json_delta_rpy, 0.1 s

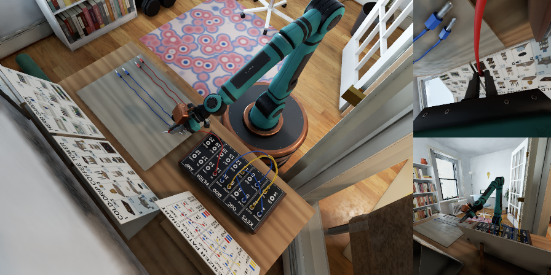R 639 -244 114, 72 -48 -50, 56 83 2, 12. Base. Camera 1005 149 1113, -39 -23 -89, -60 79 6

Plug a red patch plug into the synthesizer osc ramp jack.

{"arm": {"position": {"x": 2.2, "y": 19.6, "z": 19.8}, "rotation": {"roll": -0.1, "pitch": -0.7, "yaw": -1.1}, "grip": 0.00}}
